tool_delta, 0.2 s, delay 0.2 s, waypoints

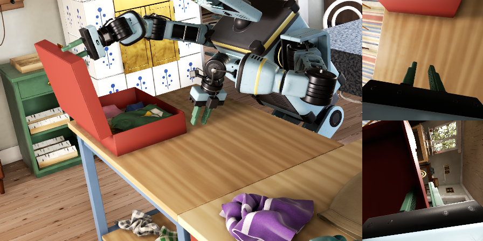R -436 421 1736, -85 21 -48, -18 -98 -11, 30. L -16 662 1609, -38 91 17, 84 26 49, 29. Base. Camera 791, -4 38 93, 99 11 0

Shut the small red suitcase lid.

R500499501500500500494 L500500500501500500499 B500499500
